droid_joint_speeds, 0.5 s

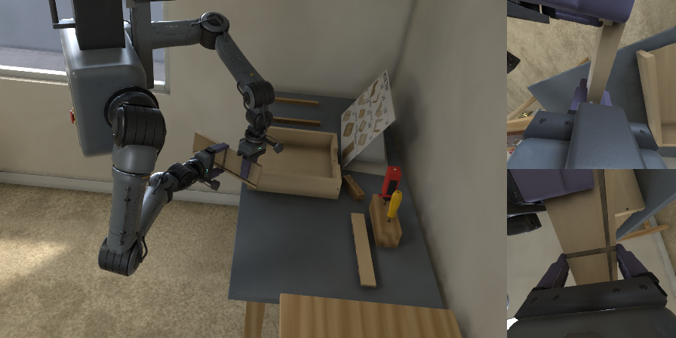R joints -17 16 -55 117 26 -12 -96, 363 66 172, 84 51 -18, -16 -9 -98, 85. L joints 93 6 -113 89 -64 13 -66, 422 -24 162, -16 -9 -98, 85 50 -18, 19. Torso joints 500. Base. Camera -115 -1225 1192, 34 72 -61, 93 -36 8

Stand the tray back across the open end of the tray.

[0.00, 0.00, 0.00, 0.00, 0.00, 0.00, 0.00, 0.00, 0.00, 0.00, 0.00, 0.00, 0.00, 0.00, 0.00, 1.00, 0.000, 0.000, 0.000, 0.000]
